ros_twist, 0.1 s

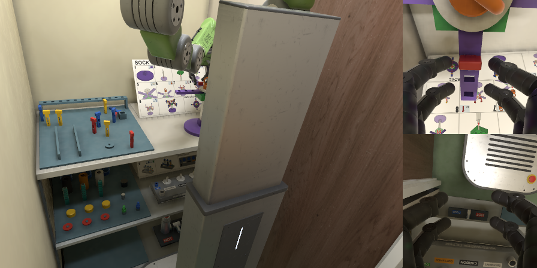R 215 -186 665, -21 0 -98, -17 99 3, 50, tips 18 -33 147, 18 33 147, -18 33 147, -18 -33 147. L 550 -210 1067, 18 -1 -98, 7 100 0, 42, tips 18 29 146, 18 -29 147, -18 -27 146, -18 27 146. Base. Camera -535 403 1469, 74 -46 -49, -46 -88 13

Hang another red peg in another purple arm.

right_twist: {linear: {x: 0.000, y: 0.000, z: 0.000}, angular: {x: 0.00, y: 0.00, z: 0.00}}
right_gripper: {position: 0.050}
right_thumb: {thumb_x: 0.000, thumb_y: 0.000, thumb_z: 0.000}
right_index: {index_x: 0.000, index_y: 0.000, index_z: 0.000}
right_middle: {middle_x: 0.000, middle_y: 0.000, middle_z: 0.000}
right_ring: {ring_x: 0.000, ring_y: 0.000, ring_z: 0.000}
left_twist: {linear: {x: 0.005, y: 0.001, z: 0.021}, angular: {x: 0.00, y: 0.00, z: 0.00}}
left_gripper: {position: 0.042}
left_thumb: {thumb_x: 0.000, thumb_y: 0.000, thumb_z: 0.000}
left_index: {index_x: 0.000, index_y: 0.000, index_z: 0.000}
left_middle: {middle_x: 0.000, middle_y: 0.000, middle_z: 0.000}
left_ring: {ring_x: 0.000, ring_y: 0.000, ring_z: 0.000}
cmd_vel: {linear: {x: 0.000, y: 0.000}, angular: {z: 0.00}}
